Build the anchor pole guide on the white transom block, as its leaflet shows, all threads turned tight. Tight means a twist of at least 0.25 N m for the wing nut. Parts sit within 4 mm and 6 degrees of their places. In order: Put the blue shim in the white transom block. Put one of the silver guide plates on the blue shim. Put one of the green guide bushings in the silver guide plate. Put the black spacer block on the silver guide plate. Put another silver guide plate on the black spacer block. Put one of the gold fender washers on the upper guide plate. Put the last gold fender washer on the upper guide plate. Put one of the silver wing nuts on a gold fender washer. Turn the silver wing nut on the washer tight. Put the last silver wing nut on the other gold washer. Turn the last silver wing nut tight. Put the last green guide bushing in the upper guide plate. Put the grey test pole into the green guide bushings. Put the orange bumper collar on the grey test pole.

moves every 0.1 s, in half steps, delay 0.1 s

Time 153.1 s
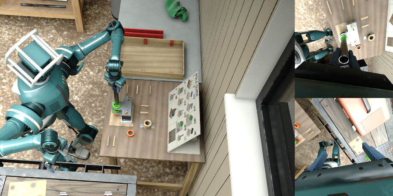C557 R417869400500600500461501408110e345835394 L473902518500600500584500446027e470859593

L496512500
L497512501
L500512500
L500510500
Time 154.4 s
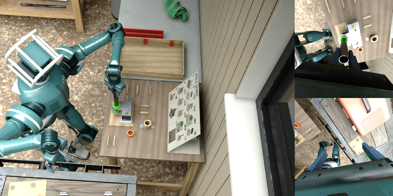C557 R417869400500600500461501408110e345835394 L473913518501600500584499446027e472864593

L498522499
L500516500
L500512500
L500510500
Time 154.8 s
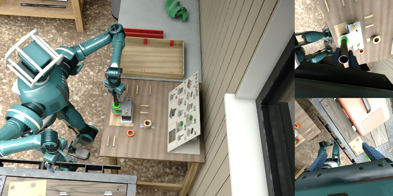C557 R417869400500600500461501408110e345835394 L473918518501600500584499446027e472866593

hold
hold
hold
L500514500e500500504
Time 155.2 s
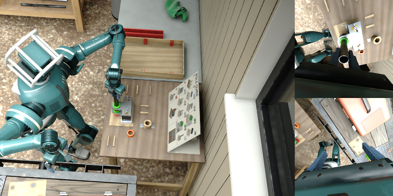C557 R417869400500600500461501408110e345835394 L473919518501600500584499446027e472866593

L500528500e502506501
L499538502e503512499
L498536499e504514502
L498532499e504514502
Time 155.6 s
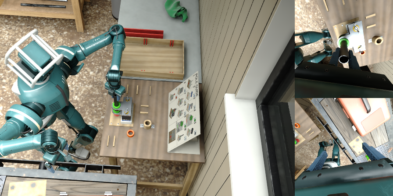C557 R417869400500600500461501408110e345835394 L473925518501600500584499446027e473868593

L500526500e503510499
L500522500
L500516500500500500513
L500508500
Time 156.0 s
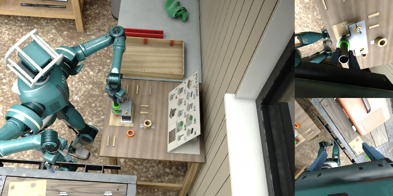C557 R417869400500600500461501408110e345835394 L473931518501600500584500446027e473870593

hold
hold
hold
hold
L500480500
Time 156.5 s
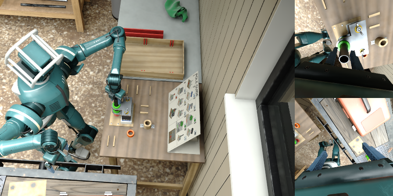C557 R417869400500600500461501408110e345835394 L473931518501600500584499446040e473870593

L498458495500500500524
L493446470500494500500
L488452440500488500500
L492470410500480500500e528466411
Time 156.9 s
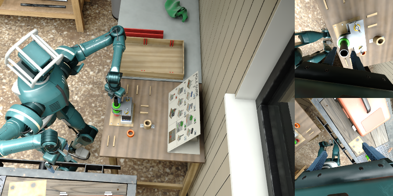C557 R417869400500600500461500408110e345835394 L472923514501600500586499448054e475866587

L503490394499472502500e527474395
L528506393499468502500
L549520404500468500500
L563548429500472500500
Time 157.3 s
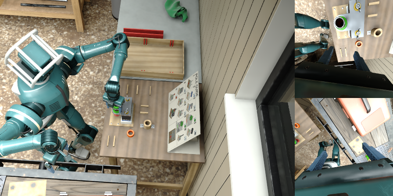C557 R417869400500600500461500408110e345835394 L474921493500600500594500466064e480863566

L567576453498478499500
L566596476498482499500
L560602488498488499500
L552602495498490499500
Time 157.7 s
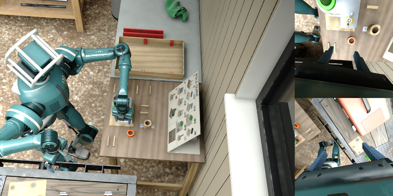C557 R417869400500600500461500408110e345835394 L487937484500600500598500481064e482873558

L542596497499492497500
L527576500e502534487
L511554501e500518496
L504528502
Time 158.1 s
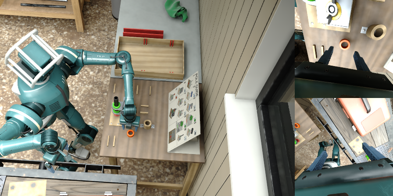C557 R417869400500600500461501408110e345835394 L495954483500600500599500485064e483880555

hold
hold
hold
L499510502
L499520502
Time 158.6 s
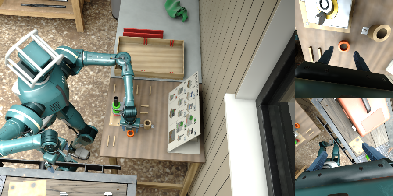C557 R417869400500600500461501408110e345835394 L495957483501600500599499485064e483881555

L500526500
L502526501502500501500
L502526501
L500526500
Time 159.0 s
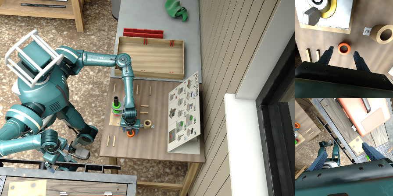C557 R417869400500600500461501408110e345835394 L495962484500600501599500485064e483884554

L498524499
L500518500
L502514501
L500512500
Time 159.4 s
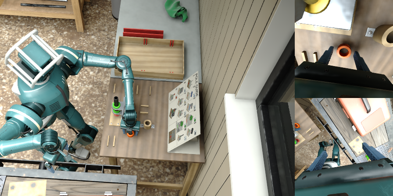C557 R417869400500600500461501408110e345835394 L495966484500600501599500485064e482886553

L500508500
hold
hold
L500500500500500500467
hold
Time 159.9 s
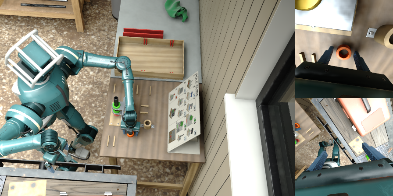C557 R417869400500600500461501408110e345835394 L495968484500600501599500485064e482887553

hold
hold
hold
hold
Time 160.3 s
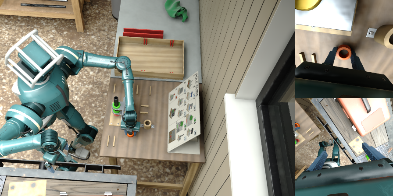C557 R417869400500600500461501408110e345835394 L495968484500600501599500485043e482887553

hold
hold
L500480500
L499458502
L496438507
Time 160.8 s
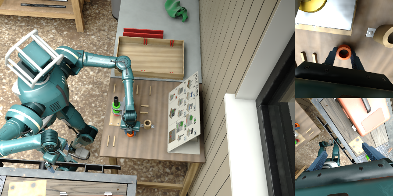C557 R417869400500600500461501408110e345835394 L495964484500600501599500485042e483885553

L492428516500498500500
L487414529
L484402539500496500500
L481394542
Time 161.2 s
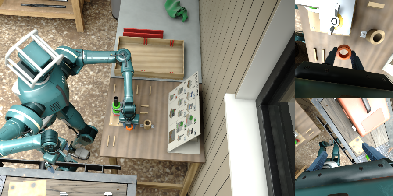C557 R417869400500600500461501408110e345835394 L492946489501600500599499487042e482876562

L480394544
L481394546501496503500e484446553
L478398552e480448557
L472408564502496501500
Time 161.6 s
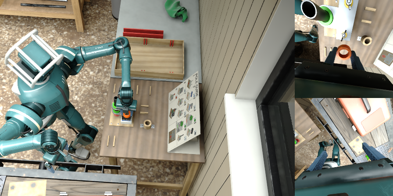C557 R417869400500600500461501408110e345835393 L488924499500600500599500489042e479865573

L465426577502494501500
L461458584500494500500
L461490585499494502500
L469508569501494503500
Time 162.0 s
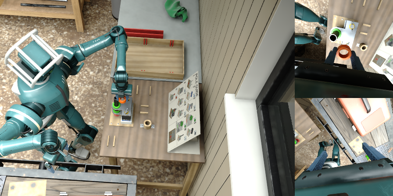C557 R417869400500600500461501408110e345835393 L480915515501600499600499493042e473862590

L479508550
L490506524502498501500
L496502507
hold
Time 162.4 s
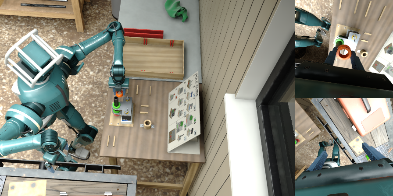C557 R417869400500600500461501408110e345835393 L478916522500600500600500495042e470864597

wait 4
L493502496
L487504491498500499500
L484504487
L486504488
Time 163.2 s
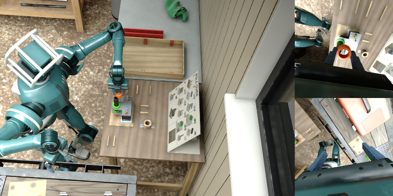C557 R417869400500600500461501408110e345835394 L476916521500600499600500495042e470864596

L487504491
L487504491498500499500
L490506493
L494510495
